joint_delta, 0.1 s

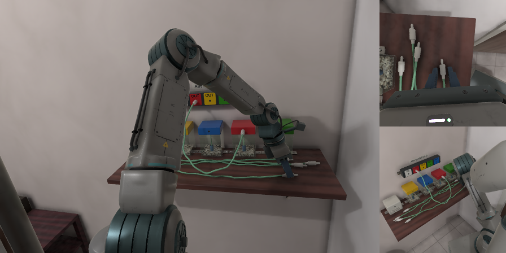R joints -26 38 -39 106 12 32 46, 593 -96 25, 17 -30 -94, -86 -50 0, 25. Torso joints 452. Camera -108 -260 459, 73 59 -33, 59 -80 -12

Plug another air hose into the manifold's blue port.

R506508507503505488498500
